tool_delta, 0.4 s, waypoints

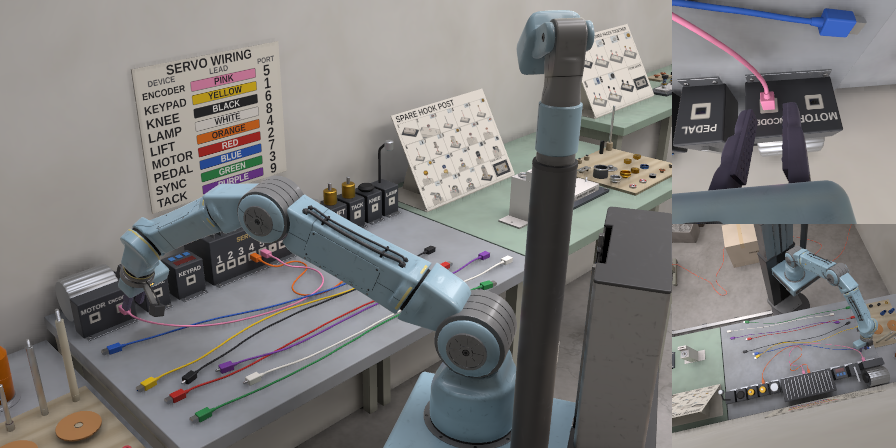R -473 816 1411, -38 88 28, -59 0 -81, 25. Base. Camera 1705, -1 41 91, 100 3 0

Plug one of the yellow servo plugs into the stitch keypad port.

R551520469475502450500 B500500500
